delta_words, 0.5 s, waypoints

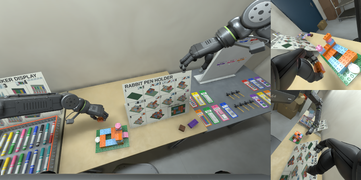R 218 278 320, 0 100 0, -100 0 6, 51, tips 13 8 105, 20 71 105, 6 71 105, -8 34 55, -18 33 50. L -192 575 250, 0 100 0, -100 0 -6, 26, tips 13 -18 104, 20 -57 105, 5 -57 105, -9 -36 47, -18 -35 43. Base. Head 0 52. Camera 700, 0 78 62, 100 0 0

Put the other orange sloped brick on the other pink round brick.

R right 0 open 1t500500500i501501500m500500500r500500500l501500499 L right 42 up 26 near 13 cw 42 tipright 1 close 15t503475492i498513496m500512495r500501500l500500500 E501501
